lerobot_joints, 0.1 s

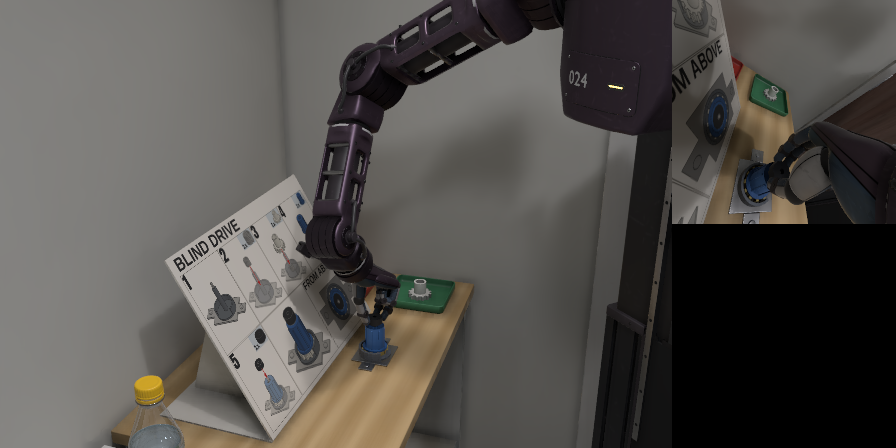R joints 48 54 -109 82 -100 71 18, 243 -351 74, -1 0 -100, -95 -31 1, 18, tips 13 24 104, 20 54 105, 5 56 106, -8 36 47, -18 35 43. Torso joints 903. Base. Camera 728 666 674, -36 -86 -36, -92 39 -2
{"j1.pos": 47.6, "j2.pos": 53.9, "j3.pos": -108.7, "j4.pos": 82.0, "j5.pos": -100.5, "j6.pos": 71.4, "j7.pos": 18.1, "grip.pos": 22, "thumb_x.pos": 13.2, "thumb_y.pos": 24.5, "thumb_z.pos": 104.2, "index_x.pos": 20.4, "index_y.pos": 53.5, "index_z.pos": 104.9, "middle_x.pos": 5.4, "middle_y.pos": 56.2, "middle_z.pos": 105.5, "ring_x.pos": -8.2, "ring_y.pos": 36.3, "ring_z.pos": 47.1, "little_x.pos": -18.4, "little_y.pos": 35.2, "little_z.pos": 42.9, "t1.pos": 903.5, "forward.pos": 0.0, "left.pos": 0.0, "turn_left.pos": 0.0}

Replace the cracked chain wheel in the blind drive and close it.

{"j1.pos": 52.7, "j2.pos": 51.5, "j3.pos": -120.0, "j4.pos": 90.7, "j5.pos": -116.8, "j6.pos": 72.3, "j7.pos": 13.5, "grip.pos": 3, "thumb_x.pos": 10.3, "thumb_y.pos": 41.7, "thumb_z.pos": 98.3, "index_x.pos": 19.1, "index_y.pos": 47.7, "index_z.pos": 103.2, "middle_x.pos": 5.1, "middle_y.pos": 48.7, "middle_z.pos": 102.3, "ring_x.pos": -8.3, "ring_y.pos": 36.5, "ring_z.pos": 47.0, "little_x.pos": -18.1, "little_y.pos": 35.2, "little_z.pos": 43.0, "t1.pos": 902.9, "forward.pos": -0.1, "left.pos": 0.0, "turn_left.pos": 0.0}
